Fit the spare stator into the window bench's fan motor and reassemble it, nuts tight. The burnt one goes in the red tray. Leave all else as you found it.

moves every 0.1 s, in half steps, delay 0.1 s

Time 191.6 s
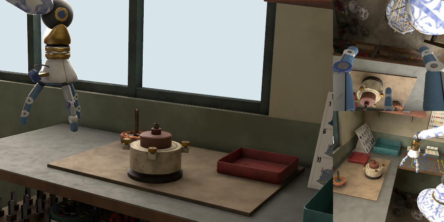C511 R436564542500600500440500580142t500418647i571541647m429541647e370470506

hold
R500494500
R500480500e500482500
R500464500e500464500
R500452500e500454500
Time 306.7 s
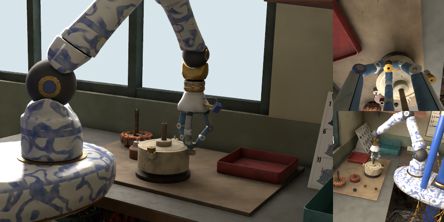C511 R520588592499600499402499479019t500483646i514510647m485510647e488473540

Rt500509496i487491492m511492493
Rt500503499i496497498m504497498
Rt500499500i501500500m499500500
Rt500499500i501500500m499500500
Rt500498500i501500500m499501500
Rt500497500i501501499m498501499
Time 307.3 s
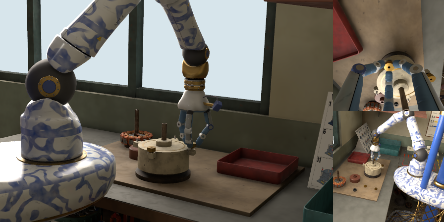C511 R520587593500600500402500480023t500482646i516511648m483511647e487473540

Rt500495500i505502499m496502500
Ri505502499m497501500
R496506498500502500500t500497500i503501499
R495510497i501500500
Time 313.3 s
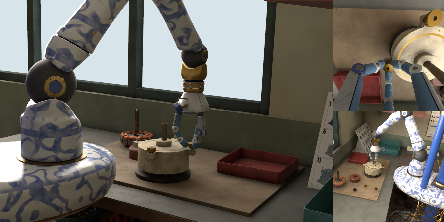C511 R520588592500600500432500574019t500482646i514509646m485509647e482471546

R501494498500386500500
R501492498500386500500
R500490500498386499500i485489491m517489489
R500490500498392499500
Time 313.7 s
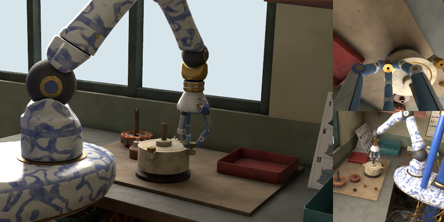C511 R520588592500600500400500499019t500482646i514509647m485509647e486472541

R500490500500432500500
R500490500502474501500
hold
hold
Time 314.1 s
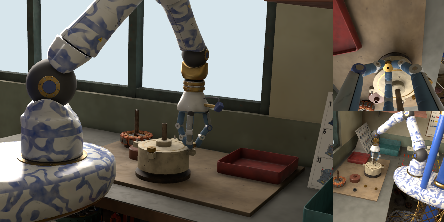C511 R520588592499600500405499469019t500482646i514509647m485508647e488473539

Rt500510495i488492493m513492492
R500492500501502498500t500503499i496497498m505497498
Rt500499500i501500500m499500500
Ri501500500m499500500
Rt500498500i501501500m498500500
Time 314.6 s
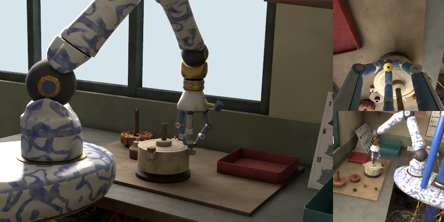C511 R520587592500600501405500469022t500480647i516510648m484509648e487473539

Rt500498499i501501499m498501499
Rt500495500i505503499m495503499
R499504497499502502500t500497500i504502499
R499510497m497502500
R500508500500504500500i501500500
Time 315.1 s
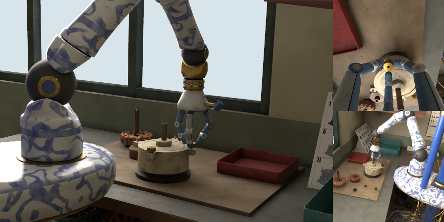C511 R520587592499600500405500470031t500476646i520512646m480512647e488473539

R499504502500510500500
R500500500500544500500
R500500500500586500500
R500498500500610500500
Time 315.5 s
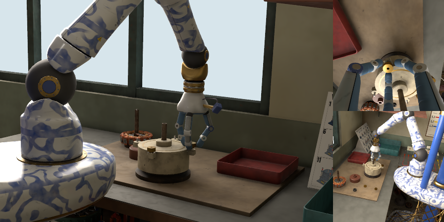C511 R520588592500600500400500492032t500476647i521512647m479512647e486472541

R499498502500616500500
R500500500500616500500
R500500500500616500500
R500500500500616500500
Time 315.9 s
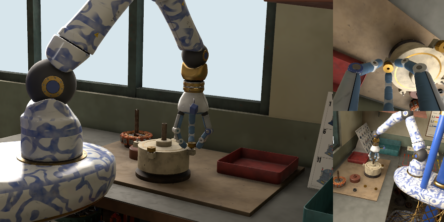C511 R520588592500600501428500569032t500476647i521512647m479512647e482471547

R500498500499616502500
R500500500499616502500
R501500498500614500500
R501500498500616500500
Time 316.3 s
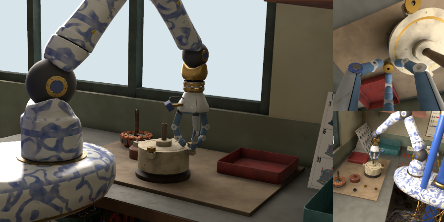C511 R520588592500600500504500600032t500476647i521512647m479512647e478470552

R500498500500616500500
R502498501500616500500
R500500500500616500500
R500500500500616500500
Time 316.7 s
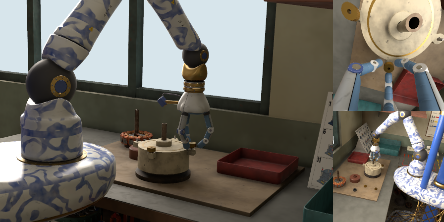C511 R520588592500600500578500563032t500476647i521512647m479512647e474470557

R500500500498616499500
R500498500498616499500
R500500500500616500500
R501500498500616500500
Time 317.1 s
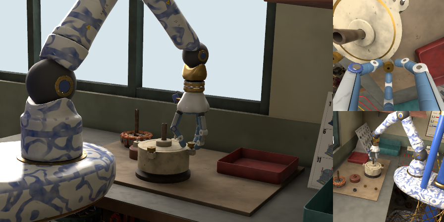C511 R520588592500600500599500483032t500476647i521512647m479512647e470470562

R500500500500616500500
R500500500500614500500
R500500500500614500500
R500500500498616499500
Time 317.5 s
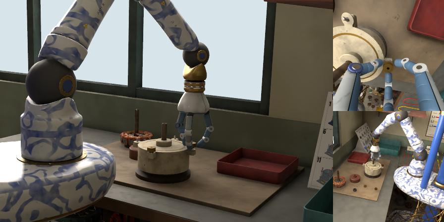C511 R521588592499600500552501415032t500476647i521512647m479512647e466471567

R500500500498614499500
R500500500500578500500
R501498498501532498500
hold
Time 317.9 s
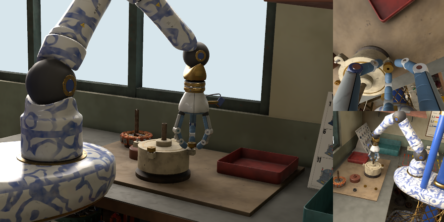C511 R521588592499600500489500401032t500476647i521512647m479512647e463472571

R500500500500500500500
R499500502
Rt500501500i499499500m501499500
Rt500505500i496497500m504497500
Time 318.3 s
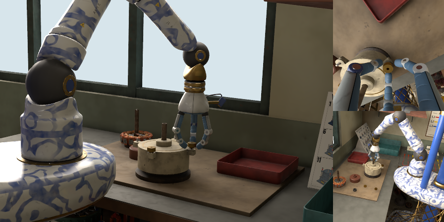C511 R521588592500600500488500401032t500476647i521512647m479512647e463472571

R500500500500498500500
R499500502500496500500t500505500i496497500m505497500
R500500500500496500500t500505500i496497500m505498500
R498500499500492500500t500499500i496498500m501500500
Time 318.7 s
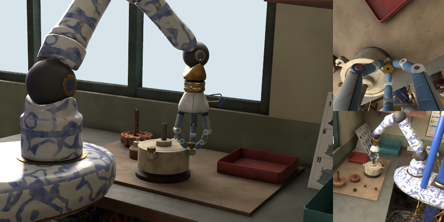C511 R521588592500600500490500401022t500481647i517509647m483510647e463472571

R500500500500486500500t500502499i497499499m503498498
R500500500500452500500t500508496i492495495m509495495
R500500500500414500500t500511495i489493493m512493493
R498500499500390500500i489492493m513493493
